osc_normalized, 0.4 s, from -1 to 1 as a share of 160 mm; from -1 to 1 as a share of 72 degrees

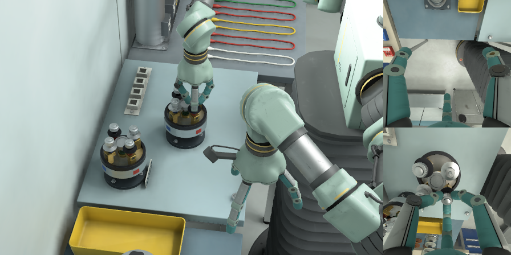R 463 -53 154, 0 0 -100, -89 46 0, 18, tips 0 -17 146, 15 8 146, -15 8 146. L 329 412 329, 0 0 -100, 45 -89 0, 142, tips 0 82 147, 71 -41 147, -71 -41 147. Base. Camera 429 1178 1266, 2 -71 -70, -100 -5 2

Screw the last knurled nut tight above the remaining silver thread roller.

[0.001, 0.000, -0.006, 0.003, -0.002, -0.670, 0.96, 0.000, 0.000, 0.000, 0.000, 0.000, 0.000, 0.000, 0.000, 0.000, 0.000, 0.000, 0.000, 0.000, 0.000, 0.000, -1.00, 0.000, 0.000, 0.000, 0.000, 0.000, 0.000, 0.000, 0.000, 0.000, 0.000, 0.000, 0.000]
